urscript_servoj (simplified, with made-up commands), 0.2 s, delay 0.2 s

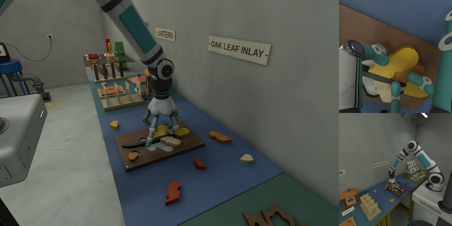R joints -12 34 111 2 34 39, 548 106 30, 1 2 -100, 87 -49 0, 45, tips 0 -30 132, 111 -36 131, 18 25 133, -18 25 133, -112 -36 130. Torso joints 706. Base. Camera 330 -461 439, 35 80 -48, 92 -40 -1
servoj([-0.2018, 0.5995, 1.9346, 0.0366, 0.5935, 0.6877])
rq_move(182)
set_thumb([0.000, -0.030, 0.132])
set_index([0.111, -0.036, 0.131])
set_middle([0.018, 0.025, 0.133])
set_ring([-0.018, 0.025, 0.133])
set_little([-0.112, -0.036, 0.130])
set_torso([0.706])
set_base([0.000, 0.000, 0.0000])

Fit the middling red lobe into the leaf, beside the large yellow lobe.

servoj([-0.1550, 0.5388, 1.9766, 0.0369, 0.6134, 0.6412])
rq_move(190)
set_thumb([0.000, -0.027, 0.132])
set_index([0.113, -0.037, 0.128])
set_middle([0.016, 0.022, 0.133])
set_ring([-0.016, 0.022, 0.133])
set_little([-0.113, -0.036, 0.129])
set_base([0.000, 0.000, -0.0001])
